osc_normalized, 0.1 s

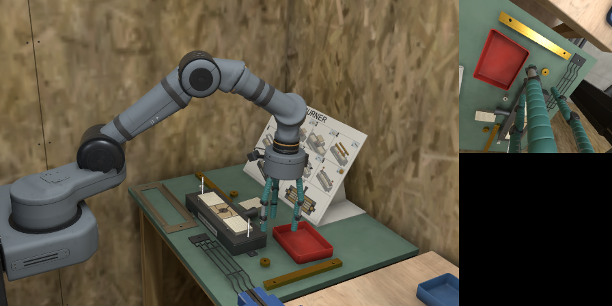R 603 -112 109, -6 -2 -100, -35 -93 4, 75. Base. Camera -110 -1090 826, 46 79 -40, 87 -49 3

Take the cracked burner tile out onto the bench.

[-0.035, 0.142, 0.030, -0.011, 0.023, 0.272, -0.18, 0.000, 0.000, 0.000]
